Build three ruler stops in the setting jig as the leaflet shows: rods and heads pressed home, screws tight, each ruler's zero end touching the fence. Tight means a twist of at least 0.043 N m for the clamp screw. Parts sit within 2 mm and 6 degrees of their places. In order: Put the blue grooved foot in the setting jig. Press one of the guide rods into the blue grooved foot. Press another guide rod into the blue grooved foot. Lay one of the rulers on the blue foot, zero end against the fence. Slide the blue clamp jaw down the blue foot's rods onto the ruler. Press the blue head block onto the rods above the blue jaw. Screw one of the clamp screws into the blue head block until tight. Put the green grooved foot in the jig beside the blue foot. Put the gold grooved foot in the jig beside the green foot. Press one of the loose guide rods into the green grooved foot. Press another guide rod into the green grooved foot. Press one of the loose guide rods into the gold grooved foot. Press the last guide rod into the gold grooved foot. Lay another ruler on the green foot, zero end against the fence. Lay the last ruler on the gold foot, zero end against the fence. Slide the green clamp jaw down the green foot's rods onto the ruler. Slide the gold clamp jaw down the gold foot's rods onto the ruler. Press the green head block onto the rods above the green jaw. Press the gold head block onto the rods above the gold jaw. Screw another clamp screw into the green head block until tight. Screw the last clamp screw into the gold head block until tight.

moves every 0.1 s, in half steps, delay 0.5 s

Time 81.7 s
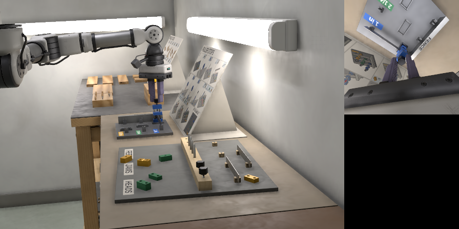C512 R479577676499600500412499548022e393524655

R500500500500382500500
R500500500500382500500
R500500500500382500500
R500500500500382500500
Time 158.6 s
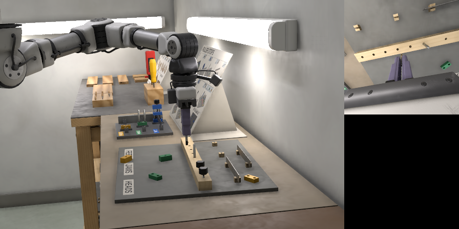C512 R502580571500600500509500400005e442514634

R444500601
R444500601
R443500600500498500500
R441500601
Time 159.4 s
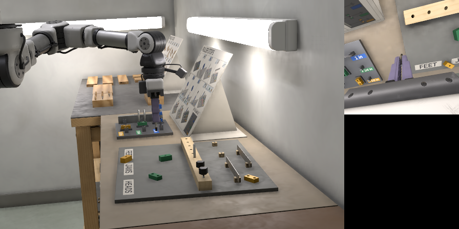C512 R480580612499600500511500401005e403514652

R445506599500498500500e430514493
R449510592500498500500e440518493
R459514572
R473516550502498501500
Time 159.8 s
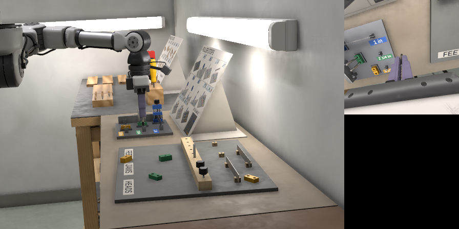C512 R469580633500600499512499401005e384515654

R486514525
R496506509
hold
hold
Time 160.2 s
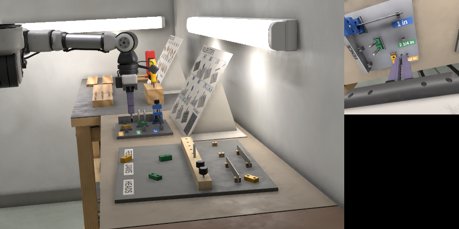C512 R458581652500600499514499401005e369518653

hold
R501504498
R501510498500502500500
R500512500
R500512500
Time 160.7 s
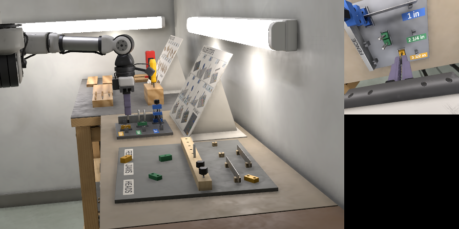C512 R456583657499600500514500401005e366519653

R500512500
R501512498
hold
R500502500
hold
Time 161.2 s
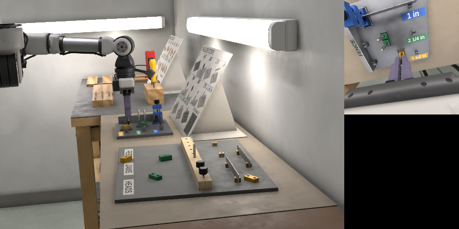C512 R456585657499600500513500401005e366520653

hold
R500508500
R500514500
R500518500
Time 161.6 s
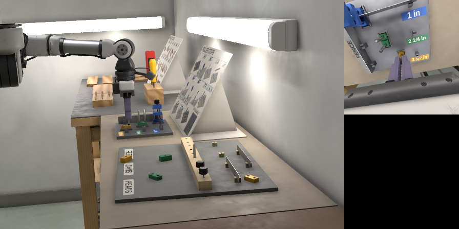C512 R456587656499600500514500401005e367521653

R500522500
hold
hold
R498518499
hold
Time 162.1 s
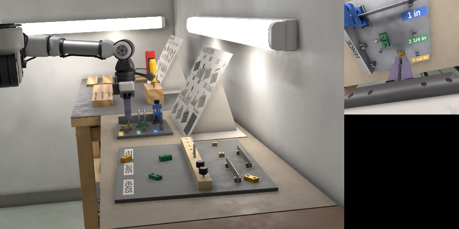C512 R456588657499600500514500401005e366521653

hold
R498510499
R498504499499500502510
R498502499
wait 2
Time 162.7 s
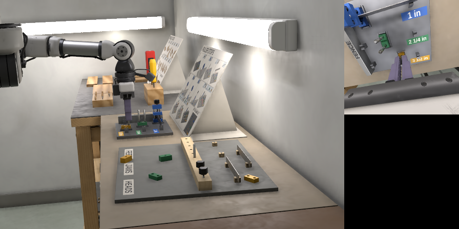C512 R456588657500600500514500401005e366521653

hold
hold
hold
hold
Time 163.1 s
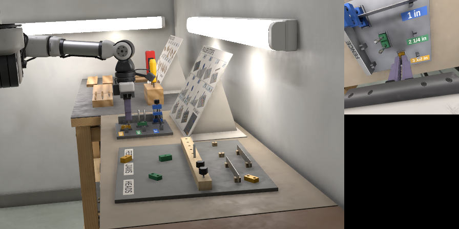C512 R456588656500600500514500401005e366521653

R500478500
R500456500
R501448498
R504460495
R514474475
R525486454500500500505
R538492426500502500500
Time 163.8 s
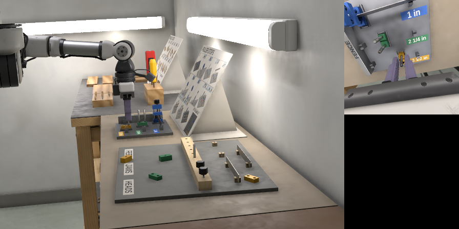C512 R456587656499600500514500401015e366521653

R547494410
R553496400
R553498397
R554498395500502500500e579498504
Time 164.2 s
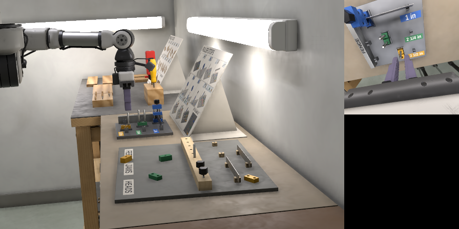C512 R457579655499600500514500401015e367516653

R554498395
R554500395
R554500398
R553498397498502499500
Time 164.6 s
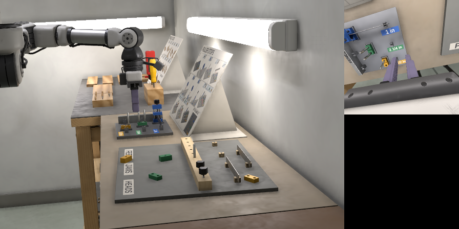C512 R465577638499600500513500401020e377514654

R553498397
R554498398
R555500396500502500500
R555498396
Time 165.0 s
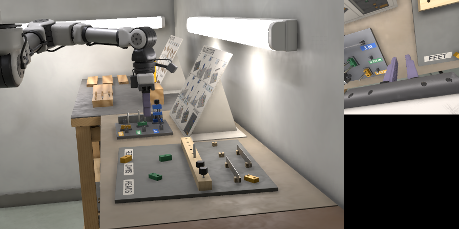C512 R476577616499600500512501401020e394513653

R553498397
R554500398
R554502398498502499500e590508443
R553506400e587512438
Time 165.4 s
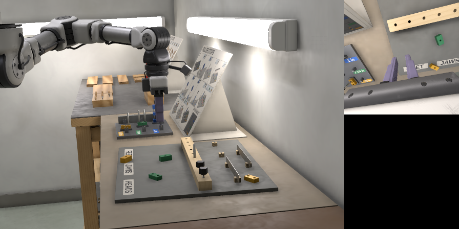C512 R486577596499600500511500401020e414511649

R548508406e578512436
R538514426501502498500
R527516450
R512512477
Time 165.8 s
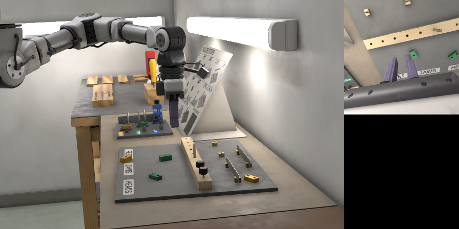C512 R497576575499600500510501401020e435510638

hold
R500500500
R500500500
hold
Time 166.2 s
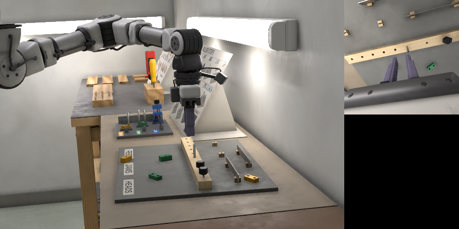C512 R506578556499600500509501400020e450512625

R500506500
R500518500
R500530500499500502500
R500536500
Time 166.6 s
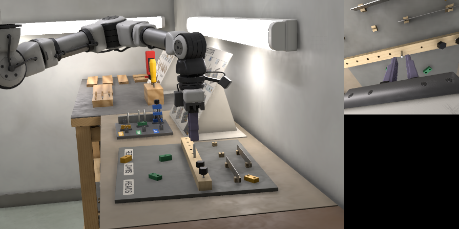C512 R508580553500600501509501400020e453513623

R500534500
R500530500
R500520500
R500510500
hold
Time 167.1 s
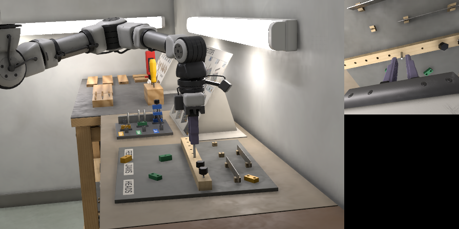C512 R508583553499600500509500400020e453515623

hold
R500500500500500500480
hold
hold
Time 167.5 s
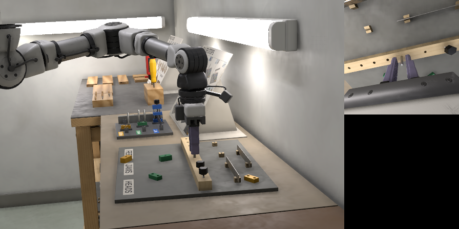C512 R508589553499600500509500400020e454518623

hold
hold
hold
hold
hold
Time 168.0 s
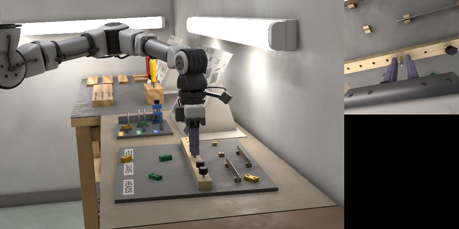C512 R508589553499600500509500400015e454518623

R500480500
R499462502
R495460506
R487474518
R471484538
R454490561500498500500
R438494579
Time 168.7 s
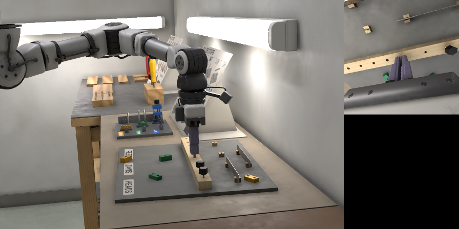C512 R508588553499600500509500400005e454517623

R432496587
R429498592
R429498592502498501500e396500562
R427498593
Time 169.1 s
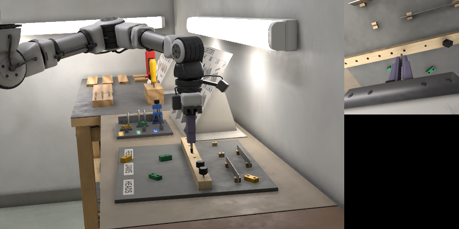C512 R505582556499600500509500400005e450514626

R429498592
R429500592499498502500
R430500593
R432500594
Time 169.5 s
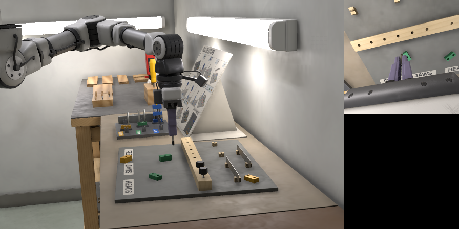C512 R492581573500600500509500400005e433512640

R433498595502498501500
R435498596
R438500599
R443500600500498500500
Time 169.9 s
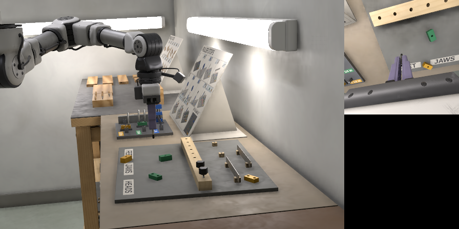C512 R478580592500600500511500401005e410512650

R447500603
R457498608
R465500609502498501500e443514490
R475502609
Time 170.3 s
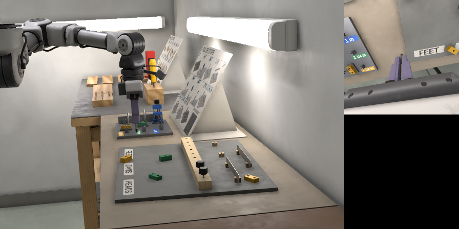C512 R465580612499600500512500401005e386512654

R485506604502498501500
R491514581500498500500
R495520554
R496516525
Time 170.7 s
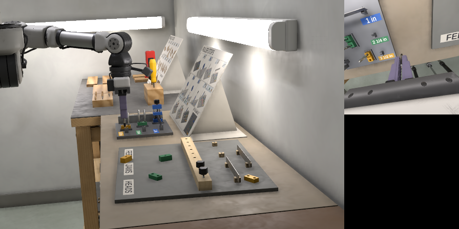C512 R454580632500600499513499401005e367513652

R498506509
hold
hold
R501506498
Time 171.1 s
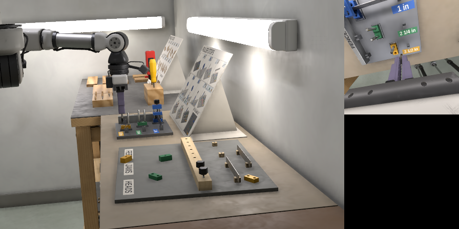C512 R451581653499600499514499401005e362516651

R501512498501500498500
R501514498
R500512500
R500512500
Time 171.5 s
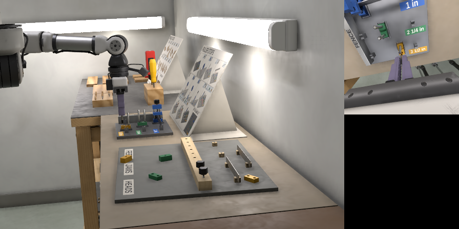C512 R450583656499600499514500401005e361518651

R500512500
hold
hold
hold
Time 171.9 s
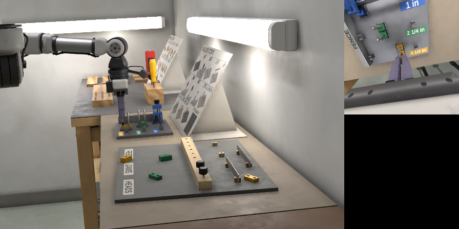C512 R451586656500600500514500401005e361518651

R500508500
R500514500
R500518500
R500524500
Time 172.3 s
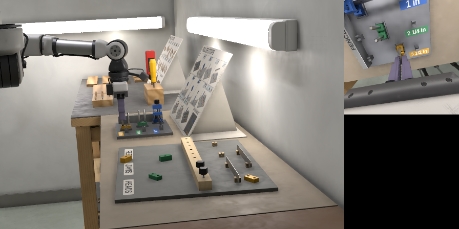C512 R451587656500600500514500401005e361519652

hold
hold
R500512500
R500504500499500502510
R500502500
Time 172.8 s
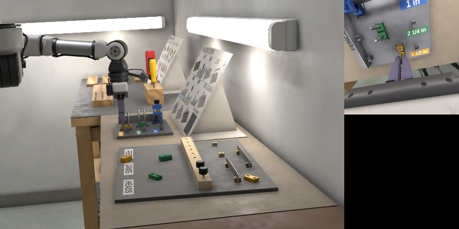C512 R450588656500600500514500401005e361520652

hold
hold
hold
hold
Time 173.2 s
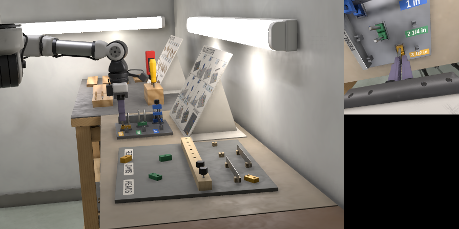C512 R451588656500600500514500401005e361520652

R500478500
R498456499
R501450498
R504460495500498500500
R518476483500492500500
R532488464500484500497
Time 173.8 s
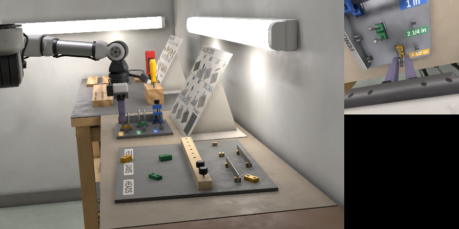C512 R451588656500600500514500401015e361520652

R550496443500476500500
R566500429501470498500
R574504421500466497500
R575506416500464497500
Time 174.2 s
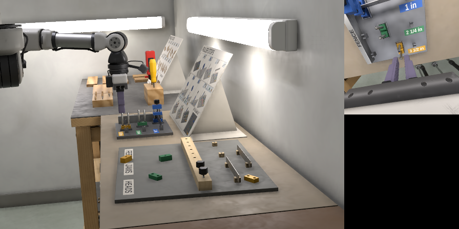C512 R451580655500600500515500401015e361515651

R575506416498464499500e590500507
R577506415498464499500e595502504
R578506416498462499500
R575506416500462497500
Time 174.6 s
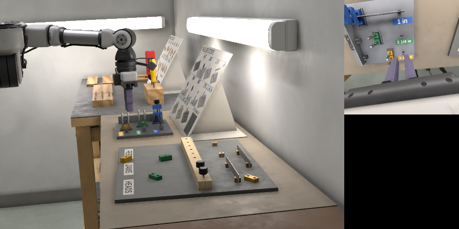C512 R460578645500600500530500404012e370513653

R575506416500464497500
R575506416500464497500
R577506418498464499500
R577506418498464499500
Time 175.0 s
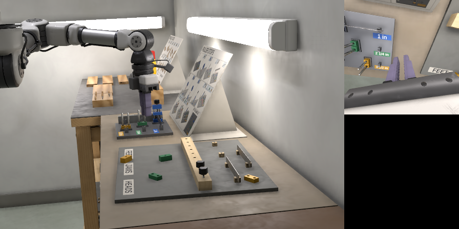C512 R475579628501600500552500415012e389512654

R577506418500464497500
R575506416500464497500
R575506416498464496500
R578506416497462498500
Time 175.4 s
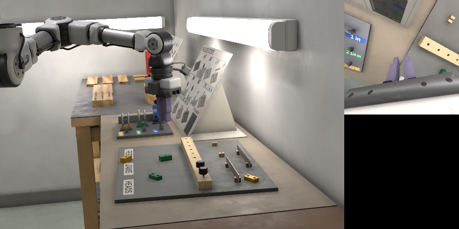C512 R490581611502600501572499431012e409511650

R577506418500462497500
R578506416500464497500
R575508416500464497500
R575510416497464498500e576524425
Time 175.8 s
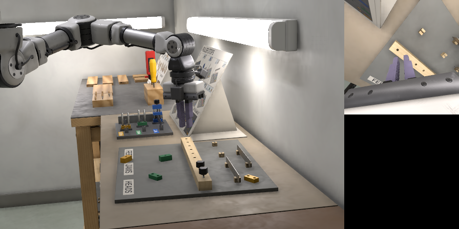C512 R505582594503600501587498452012e429511642

R573514420497466498500
R568516426497468498500
R552518444500474497500
R536520462500482497500
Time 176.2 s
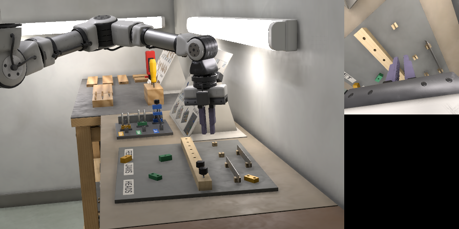C512 R521583577504600501597497476012e447512629

R519514482500490497500
hold
hold
R499500502500500500500
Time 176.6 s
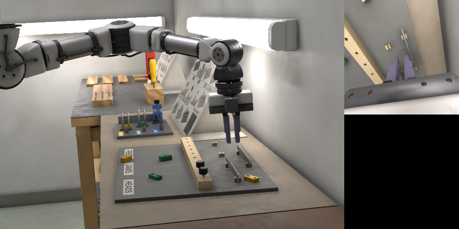C512 R535586561504600500600496500012e461517613

hold
R500506500
R500518500
R500526500
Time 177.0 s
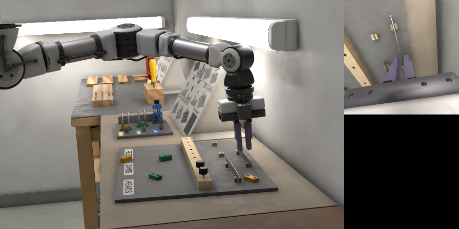C512 R540589555506600501599494509012e464519607

R502528501
R500518500
R500508500
R500502500
